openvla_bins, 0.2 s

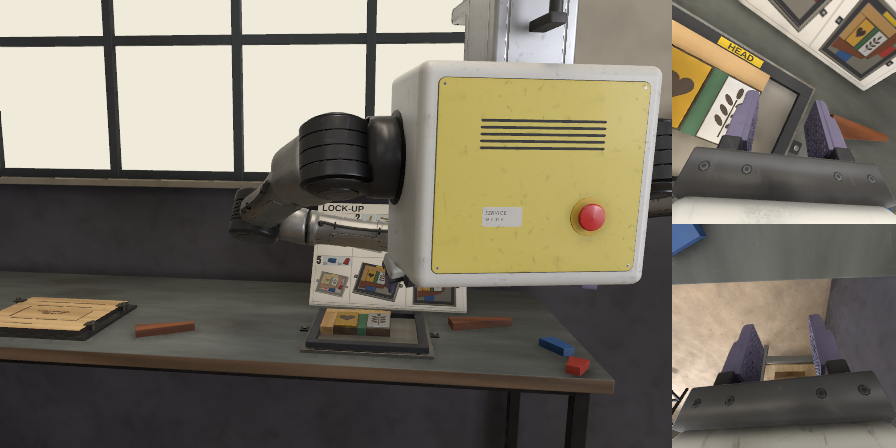R 583 134 1225, -11 98 15, -4 -16 99, 49. L 154 134 1211, -4 58 81, 97 -19 18, 49. Base. Camera 1288, 1 -99 -15

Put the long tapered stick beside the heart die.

128 128 128 128 128 128 133 134 132 130 120 105 92 134 128 128 128
